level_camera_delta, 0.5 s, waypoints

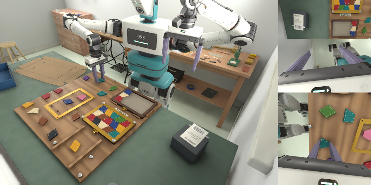R -242 574 877, 0 100 0, -68 0 -73, 38. L 184 342 656, 0 100 0, -86 0 51, 128. Base. Camera 602, 1 61 79, 100 -2 0

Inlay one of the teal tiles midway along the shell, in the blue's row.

R560460460500499500497 L500500500 B499500500
